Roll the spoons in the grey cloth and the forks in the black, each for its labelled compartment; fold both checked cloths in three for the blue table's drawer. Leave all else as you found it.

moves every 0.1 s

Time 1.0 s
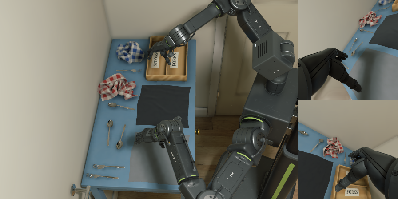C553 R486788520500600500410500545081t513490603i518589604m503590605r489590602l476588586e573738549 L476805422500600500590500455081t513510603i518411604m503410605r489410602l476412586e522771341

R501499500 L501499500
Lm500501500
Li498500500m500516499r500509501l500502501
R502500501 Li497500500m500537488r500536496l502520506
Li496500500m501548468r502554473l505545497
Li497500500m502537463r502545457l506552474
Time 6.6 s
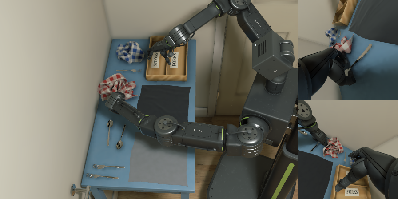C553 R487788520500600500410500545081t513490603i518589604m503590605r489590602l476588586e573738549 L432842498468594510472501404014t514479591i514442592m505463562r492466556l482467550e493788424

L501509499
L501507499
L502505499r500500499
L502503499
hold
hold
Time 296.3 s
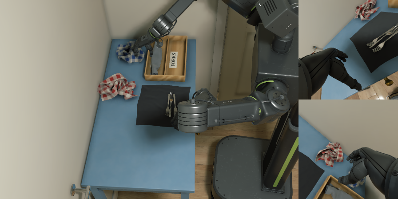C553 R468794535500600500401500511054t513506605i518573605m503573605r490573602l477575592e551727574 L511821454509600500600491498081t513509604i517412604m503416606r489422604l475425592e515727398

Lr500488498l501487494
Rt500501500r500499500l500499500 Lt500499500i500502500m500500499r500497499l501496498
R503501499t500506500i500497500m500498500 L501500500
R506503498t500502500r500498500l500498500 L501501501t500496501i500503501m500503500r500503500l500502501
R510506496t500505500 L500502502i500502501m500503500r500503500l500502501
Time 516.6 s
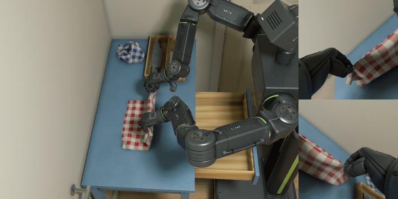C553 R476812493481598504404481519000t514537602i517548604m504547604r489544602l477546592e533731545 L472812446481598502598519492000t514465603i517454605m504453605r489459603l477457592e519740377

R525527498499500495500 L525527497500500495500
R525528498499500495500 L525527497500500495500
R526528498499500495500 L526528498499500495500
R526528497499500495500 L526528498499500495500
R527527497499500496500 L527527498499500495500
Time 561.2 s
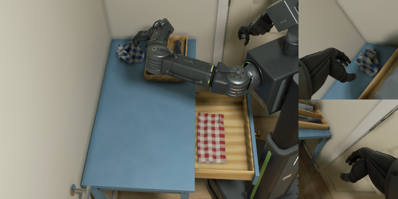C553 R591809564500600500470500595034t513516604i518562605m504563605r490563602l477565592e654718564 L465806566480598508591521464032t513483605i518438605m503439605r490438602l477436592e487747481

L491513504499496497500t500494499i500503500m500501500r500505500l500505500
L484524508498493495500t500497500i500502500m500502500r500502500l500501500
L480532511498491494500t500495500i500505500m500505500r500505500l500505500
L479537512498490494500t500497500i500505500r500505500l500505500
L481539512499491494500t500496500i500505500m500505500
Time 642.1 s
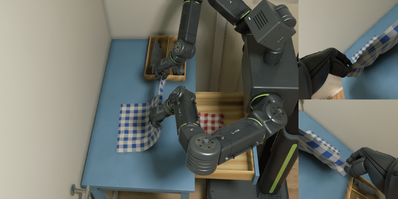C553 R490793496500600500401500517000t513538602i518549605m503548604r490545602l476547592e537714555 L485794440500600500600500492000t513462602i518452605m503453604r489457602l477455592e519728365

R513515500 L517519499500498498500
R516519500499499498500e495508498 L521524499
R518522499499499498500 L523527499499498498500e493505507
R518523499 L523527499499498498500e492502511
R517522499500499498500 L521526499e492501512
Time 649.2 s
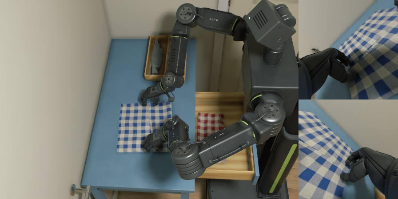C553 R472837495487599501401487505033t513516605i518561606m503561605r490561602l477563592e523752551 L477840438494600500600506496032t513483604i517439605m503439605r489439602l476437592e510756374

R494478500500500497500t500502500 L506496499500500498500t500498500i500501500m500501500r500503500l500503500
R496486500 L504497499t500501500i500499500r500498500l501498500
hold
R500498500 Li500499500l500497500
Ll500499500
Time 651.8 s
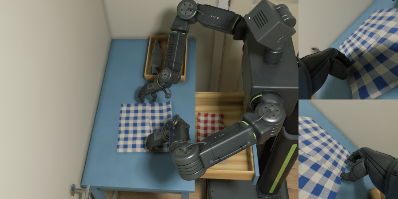C553 R470831495490599501401490505031t513518605i518561606m503561605r490561602l477563592e523748551 L478839438496600500600504496009t513469603i517449605m503446605r489447602l477446592e510755373

Lt499503502i500500501m500501501r500502500l500502500
Lt499506503i500499502m500502502
Lt499508502i500497501m500500501r500503500l500503500
Lt500496499i500503499m500501499r500505500l500505500
Lt500498500i500502500m500503500r500502500l500503500
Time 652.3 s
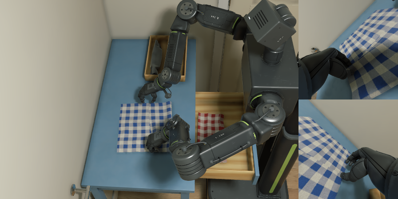C553 R470831495490599501401490505031t513518605i518561606m503561605r490561602l477563592e523748551 L478839438496600500600504496009t513471604i517450605m503448605r489451602l476449592e510755373

Lt500497500i500502500m500501500r500504500l500504500
Lt501495498i500503499m500502499
Lt500501500i501500500m500501500r500500499l501500500
Lt500496499i500502500m500502500r500503500l501503500
Lt501492498i500504499m500503500
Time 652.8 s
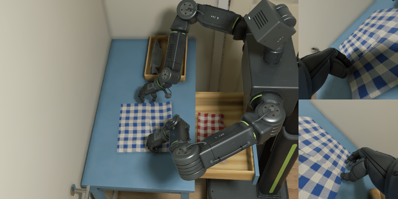C553 R470831495490599501401490505031t513518605i518561606m503561605r490561602l477563592e523748551 L478839438496600500600504496003t513467603i518453605m503451605r489454602l477452592e510755373

Lt501488496i499507498m500503499
Lt501488495i499507497m500503498
Lm500504498r500501500l500501500
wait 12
L502496500500500501500
L503493501501500503500
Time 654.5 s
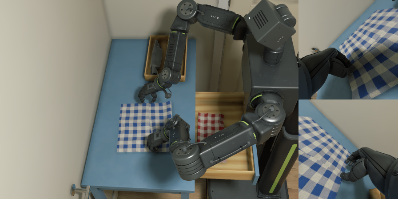C553 R470831495490599501401490505031t513518605i518561606m503561605r490561602l477563592e523748551 L478839438496600500600504496000t513465603i517453605m503452604r489457603l477456592e510755373

L503489501501500505500
L503486501500500507500
L503483501498500508500
L502482501496499510500e497495505
L501483501495499509500e495492510
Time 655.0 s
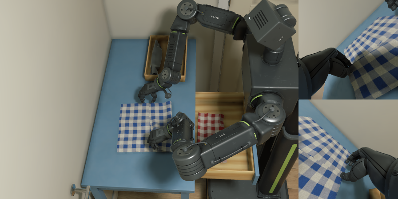C553 R470831494490599501401490505031t513518605i518561606m503561605r490561602l477563592e523748551 L479833438485599498599515497000t513465603i517453605m503452604r489457603l477456592e511754373

L501485502495499509500e495494509
hold
L501495501
hold
hold
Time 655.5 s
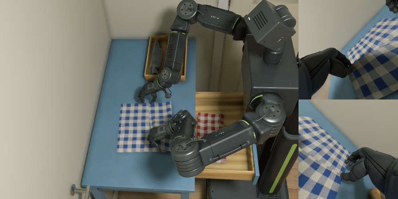C553 R470831495490599501401490505031t513518605i518561606m503561605r490561602l477563592e523748551 L478830438479598494598521497000t513465603i517453605m503452604r489457603l477456592e510752375

hold
hold
hold
L497504500
L493508500501500501500
L490513501502500501500
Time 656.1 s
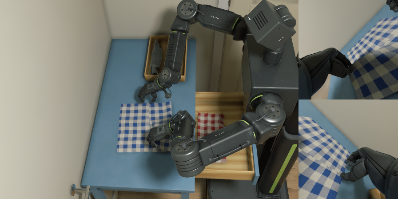C553 R470831495490599501401490505031t513518605i518561606m503561605r490561602l477563592e523748551 L477831438479598495598521497000t513465603i517453605m503452604r489457603l477456592e509753375

L490514500503501502500
L493513500503501501500
L497511499503501501500
L500509500503501500500
L501507500503500500500
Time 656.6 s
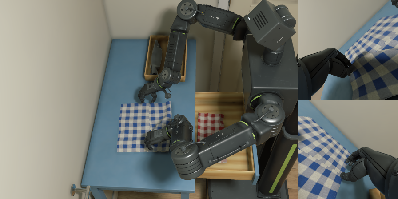C553 R470831495490599501401490505031t513518605i518561606m503561605r490561602l477563592e523748551 L474836439478597499597522496000t513465603i517453605m503452604r489457603l477456592e510757375

L503506500
L505505499e500502500
L508504499501500499500e500501500
L510504499500501498500e500500500
L511504499500500497500
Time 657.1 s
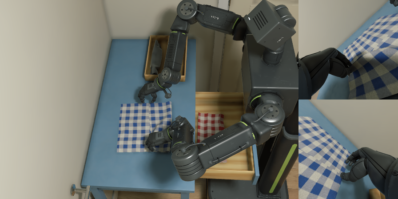C553 R470831495490599501401490505031t513518605i518561606m503561605r490561602l477563592e523748551 L476839438479598501598521497000t513465603i517453605m503452604r489457603l477456592e510758374

L510504499500500495500
L508503500500500494500
L506502500500500494500
L504500500
L503500500
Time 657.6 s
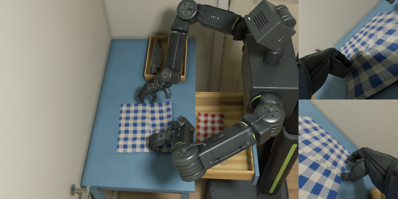C553 R470831495490599501401490505031t513518605i518561606m503561605r490561602l477563592e523748551 L479840438486599501599514497000t513465603i517453605m503452604r489457603l477456592e510758374

hold
hold
hold
L500500500500500497500t501490496m500503499
L500501500499500494500t501491497i500507498
L499502500499500492500t501494498i500505499m500502500r500499500l500498500
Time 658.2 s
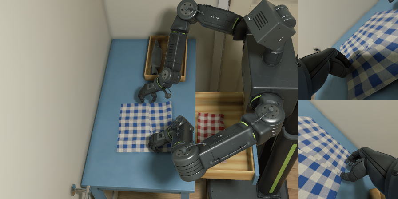C553 R470831495490599501401490505031t513518605i518561606m503561605r490561602l477563592e523748551 L479841438490599500599510497000t513465603i517453605m503452605r489457603l477456592e510758374

L500502500499500492500t500502500i501500500m500499500r500495500l500496500
L500501500500500494500t500507501i501496500m500497500r500491500l499492500
L500501500r500494500l500495500
L498500500500500498500t500510501i500492500m500494501r500493500l500492500
L497500500r500497500l500496500
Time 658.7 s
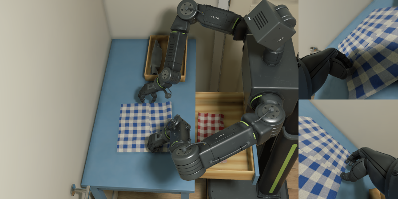C553 R470831495490599501401490505031t513518605i518561606m503561605r490561602l477563592e523748551 L479841438497600500600503497010t513471604i518448605m503449605r489448603l477447592e510756374

L496500500500500499500t500512501i500491500m501491501r500494500l500494500
L496501500t500510501r500497500
L496501500t500512501i500494501m501490501r500495500l500494500
L496501500t500511501i500498501m500492501r500496500
L496501500500500500500t500512500i500498500m500491500r500495500l500495500
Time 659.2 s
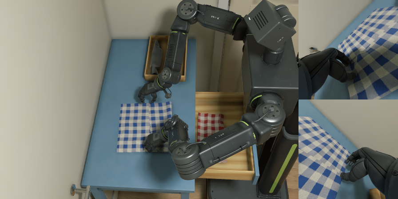C553 R470831495490599501401490505031t513518605i518561606m503561605r490561602l477563592e523748551 L477841438498600500600502497029t512482604i518441606m504439605r489441603l477440592e510756374

L496501500t500511500i500498500m500492500l500496500
Lt501511500i500495500m500492500r500496500l500496500
L499501500i500495500m500498500
Li500498500m499503500
Lt500503500m499505500
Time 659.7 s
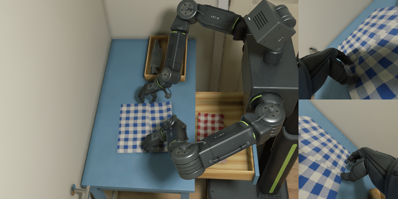C553 R470831495490599501401490505031t513518605i518561606m503561605r490561602l477563592e523748551 L476841438498600500600502497044t513491604i518436605m504434605r489437603l477435592e510756375

Lt500501500
Lt500499500m500502500
Lt500498500
Lt500497500
Lt501496500
Lt501495501
R499497500 L500499499t500494500i500501500m500501500
R495493499 L500495499i500503500r500506499l500505500
R490489498500500499500 L499491499500500501500t500497500i500501500r500501499l500501500
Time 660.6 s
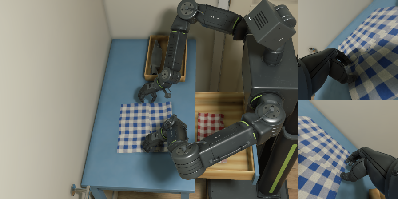C553 R469830495490599501401490505031t513518605i518561606m503561605r490561602l477563592e523747551 L476841438498600500600502497036t513486604i518438605m503437605r489438602l477436592e510756374

R486485497 L498485499500500502500t500497500i500501500r500502500l500502500
R485484497500500498500 L494480499t500493499i500503499m500502500r500503500l500504500
R486485497 L486475499500500503500t500498500i500501500m500501500r500501500l500501500
R487487497500499499500 L476471498t500494500i500504500m500502500r500504500l500504500
R488490497 L466468498500500503500t500502500i500499500m500500501r500497500l500497500
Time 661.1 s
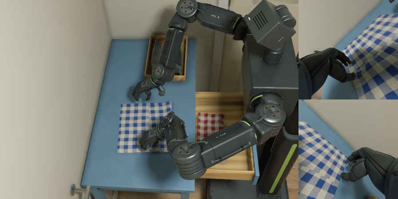C553 R463825493492600500400492505031t513518605i518561606m503561605r490561602l477563592e522743549 L471832438495600500600505497029t513481604i518440605m503439605r489441602l476440592e511751373

R489491498500498499500 L463469497t500501500i500499500m500501500r500498500e500481501
R492493498 L467474498500500502500e499483504
R495495499 L477482499
L488490500
hold
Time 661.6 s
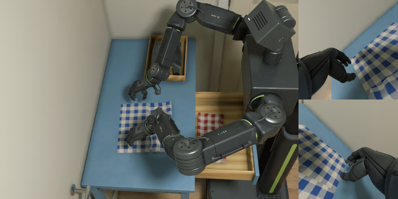C553 R460822492493600500400493503031t513518605i518561606m503561605r490561602l477563592e521742547 L459823437494600500600506497030t513482604i518439605m503440605r489439602l476437592e511745373

L500498500500500501500
hold
hold
R495503501 L495503500
R488507501500500499500i500499500m500499500l500499500 L488507501500500499500
